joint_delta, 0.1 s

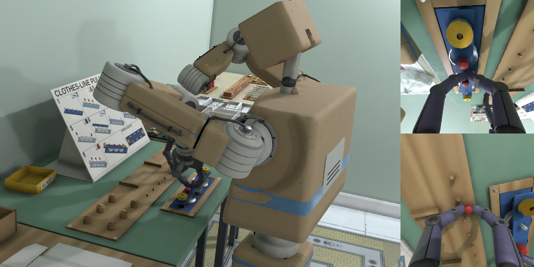R joints 125 0 -128 97 -50 27 9, 395 -99 21, 0 0 -100, -100 7 0, 12, tips 0 -12 145, 0 16 146. L joints 114 15 -104 134 -51 -8 38, 276 21 42, 9 -42 -90, 98 19 1, 0, tips 0 8 143, 0 -6 144. Torso joints 372. Base. Camera -325 1147 635, 44 -84 -32, -87 -49 9

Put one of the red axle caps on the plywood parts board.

R500500500501500498502501t500499500i500501500 L487494491495501496493500t500499501i500502500 B500500500
